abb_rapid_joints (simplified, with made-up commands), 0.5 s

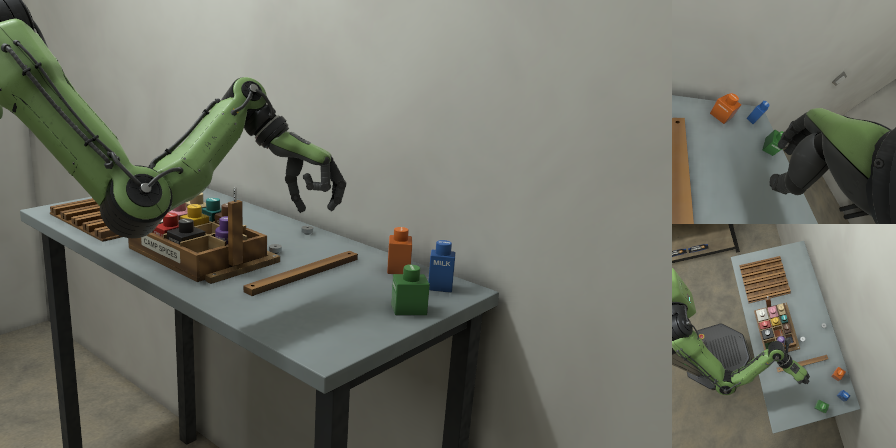R joints 15 39 110 -100 48, 497 -453 181, 0 -20 -98, 61 -78 16, 40, tips 15 20 124, 24 75 125, 6 74 126, -10 40 66. Torso joints 797. Base. Camera -416 -1297 557, 72 62 -32, 67 -75 4
MoveAbsJ [15.3,39.4,109.7,-99.7,48.3], v10, fine, tool0;
g_MoveTo 39.7;
Set_thumb [15.0,19.7,124.0];
Set_index [24.2,74.8,125.3];
Set_middle [6.2,74.1,125.6];
Set_ring [-9.8,40.1,65.8];
Set_torso [797.0];
Set_base [0.0,0.0,0.0];

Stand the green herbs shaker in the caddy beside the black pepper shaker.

MoveAbsJ [18.3,40.4,102.2,-95.4,48.3], v60, fine, tool0;
g_MoveTo 39.6;
Set_thumb [14.5,20.3,124.1];
Set_index [24.1,74.9,125.3];
Set_ring [-9.8,40.1,65.9];
